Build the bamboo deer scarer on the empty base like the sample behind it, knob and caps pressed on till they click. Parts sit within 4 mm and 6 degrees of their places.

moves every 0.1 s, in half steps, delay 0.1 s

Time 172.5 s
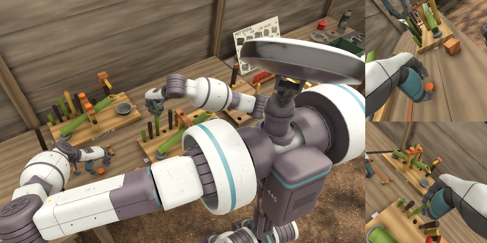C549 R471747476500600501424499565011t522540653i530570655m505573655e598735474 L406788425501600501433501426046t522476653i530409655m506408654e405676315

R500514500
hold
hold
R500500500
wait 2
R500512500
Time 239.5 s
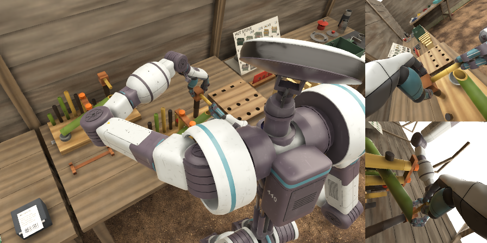C549 R542747483446498584442429461007t522544653i529573654m506568655e662765364 L523744511502600500416501445038t522472653i530414655m506414654e430696412

hold
R500500500t499511496i500493498m501494497
Rt498509497i500495498
hold
hold
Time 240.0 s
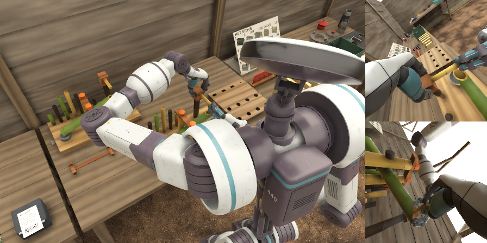C549 R542747484446498584442429461007t522543653i530572654m506568655e662765365 L523744511502600500416501445038t522472653i530414655m506414654e430696412

R494500510t499510497
R487500518
R482500525501500502500
R481502528t499511496
R482502525i499494498
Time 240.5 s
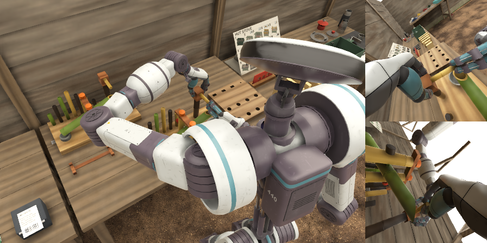C549 R539747488446497584442429461007t522543653i530572654m506568655e660766368 L523744511502600500416501445038t522472653i530414655m506414654e430696412

R486498521
R493500513t499512497
hold
R498500501t499513496i500493498
Rt499514496i500492498m501493497
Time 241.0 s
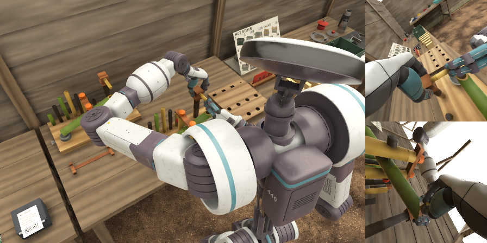C549 R537747491446497584442429461007t522543653i529572654m506568655e657768372 L523744511502600500417501445038t522472653i530414655m506413654e430696412

hold
hold
Rt500507498i500496499m500496498 Lt501487498i500509498m500505499
Rt500501500i500501500m499500500 Lt501500500i500501500m500501500
Rt500499500 Lt500501500i500499500m500499500
Ri500501500m500501500
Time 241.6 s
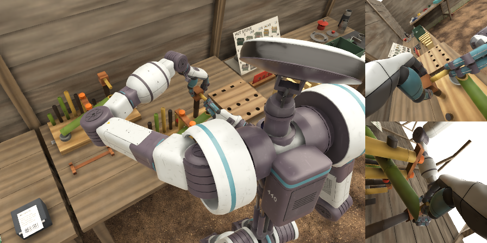C549 R537747491446497584442429461008t522543653i530573654m505569655e657768372 L523744511502600500417501445039t521473653i530414655m506413655e430696412

Rt500499500i500501500m501501500 Lt500500499i500499500m500499500
Ri500501500m501502500 Li500499500m500499500
Rt500495500i500505500m500506500 Lt500504500i500495500m500494500
Rt500491499i500510499m500512499 Lt500508501i500490500m500492500
Rt500488499i500513500m500516499 Lt500506501i500493500
